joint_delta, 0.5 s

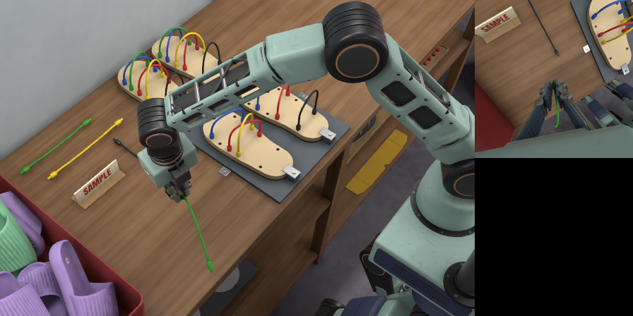R joints -33 39 7 87 -16 59 -117, 486 298 138, 6 -16 -99, -26 -96 14, 10. Torso joints 353. Base. Camera -46 761 1191, 38 -46 -80, -77 -63 0

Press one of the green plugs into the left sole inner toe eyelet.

R709461494523667550437490 B500500500
